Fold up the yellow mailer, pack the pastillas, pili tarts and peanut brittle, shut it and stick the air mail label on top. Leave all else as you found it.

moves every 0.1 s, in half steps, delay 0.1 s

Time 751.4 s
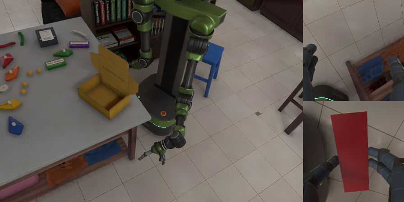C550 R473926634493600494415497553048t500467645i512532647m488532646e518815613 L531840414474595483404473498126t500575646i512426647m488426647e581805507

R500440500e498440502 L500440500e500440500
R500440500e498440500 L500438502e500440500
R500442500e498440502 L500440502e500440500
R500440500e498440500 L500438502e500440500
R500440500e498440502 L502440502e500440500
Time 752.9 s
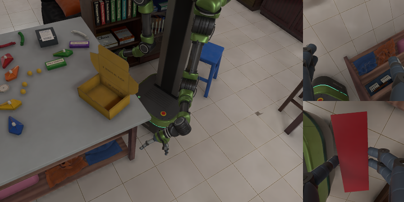C550 R473891634493600494415497553048t500467645i512532647m488532646e518779613 L531805414474595483404473498126t500575646i512426647m488426647e581769507

R500438502e500440500 L500436502e500440498
R500440502e498440500 L500438502e500440500
R500440500e500440500 L500438500e500440498
R500440500e500440500 L500438500e500440498
R500442500e498442502 L500440500e500440500
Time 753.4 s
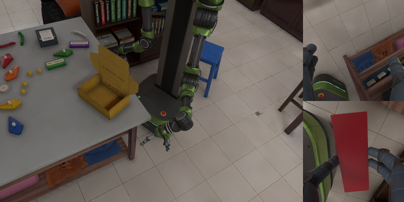C550 R473881634493600494415497553048t500467645i512532647m488532646e518770613 L531795414474595483404473498126t500575646i512426647m488426647e581760507

R500438500e500440500 L500438502e500440500
R502440502e498440500 L500440502e500440500
R500438502e500440500 L500438502e500440500
R502440502e500440500 L500438502e500440500
R500440500e498440502 L500438502e500440500
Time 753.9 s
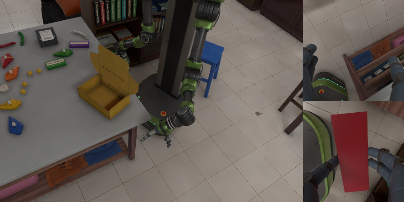C550 R473870634493600494415497553048t500467645i512532647m488532646e518759613 L531783414474595483404473498126t500575646i512426647m488426647e581748507

R500440500e498440502 L500438502e500440500
R500440500e498440502 L500438502e500440500
R500440502e498440500 L500438502e500440500
R500442502e498440502 L500440502e500440500
R500446502e495442503 L500446502e500440500
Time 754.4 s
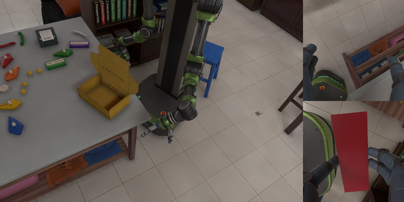C550 R473857634493600494415497553048t500467645i512532647m488532646e518745613 L531771414474595483404473498126t500575646i512426647m488426647e581735507

R500454500e491444506 L500454502e500442500
R500462500e493454506 L500462502e500452500
R500472500e495468503 L500470502e500466500
R500482502e498482502 L500480502
hold
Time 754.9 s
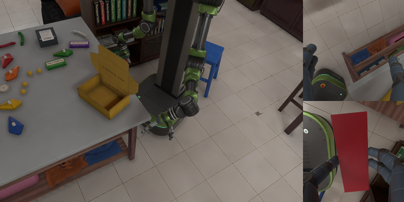C550 R473851634493600494415497553048t500467645i512532647m488532646e517737613 L531764414474595483404473498126t500575646i512426647m488426647e581726507

hold
hold
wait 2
R500490500e500490500 L500488502e500490500
R500474500e500476500 L500472502e500474500
R500454500e502458500 L500452502e500458498
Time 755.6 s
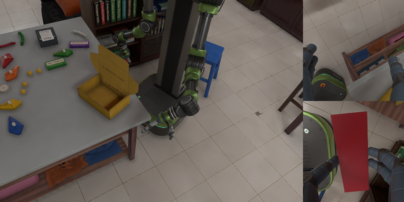C550 R473850634493600494415497553048t500467645i512532647m488532646e517736613 L531764414474595483404473498126t500575646i512426647m488426647e581726507

R500436502e505446497 L500436502e500446498
R502430502e507440496 L500428502e500440498
R500430502e505438497 L500430502e500438498
R500434502e502438500 L500432502e500438498
R500436502e500438500 L500436502e500438498
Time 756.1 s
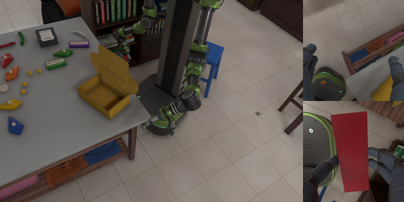C550 R473839634493600494415497553048t500467645i512532647m488532646e518727613 L531753414474595483404473498126t500575646i512426647m488426647e581716507

R500442500e496440503 L500440502e500438500
R500454500e491442506 L500452502e500442500
R500472500
R500486502
L500494502
